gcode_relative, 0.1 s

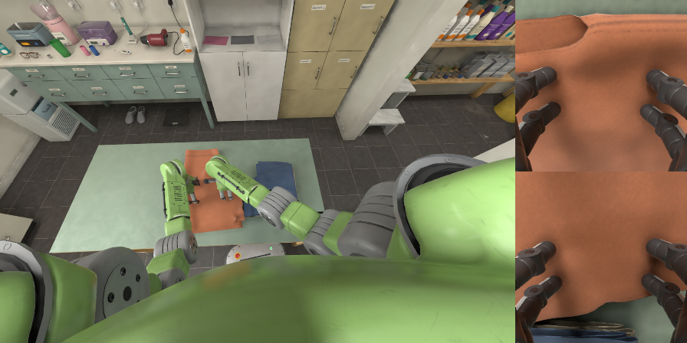R 446 77 18, 0 0 -100, 100 -8 0, 78, tips 18 -47 146, 18 47 146, -18 47 146, -18 -47 146. L 462 249 19, 0 0 -100, 100 -8 0, 78, tips 18 47 147, 18 -47 147, -18 -47 147, -18 47 147. Base. Head -12 63. Camera 94 -12 867, 45 -9 -89, -20 -98 0

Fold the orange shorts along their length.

T1 G91 G1 X0.0 Y0.0 Z0.0 A0.0 B0.0 C0.0 S66.6
T1 M100 (thumb) 0.0 1.5 0.0
T1 M100 (index) 0.0 -1.0 0.0
T1 M100 (middle) 0.0 -1.1 0.0
T1 M100 (ring) 0.0 1.0 0.0
T2 G91 G1 X0.1 Y0.0 Z-0.3 A0.0 B0.0 C0.0 S68.6
T2 M100 (thumb) 0.0 -1.5 0.2
T2 M100 (index) 0.0 1.0 0.0
T2 M100 (middle) 0.0 1.0 0.0
T2 M100 (ring) 0.0 -1.0 0.0
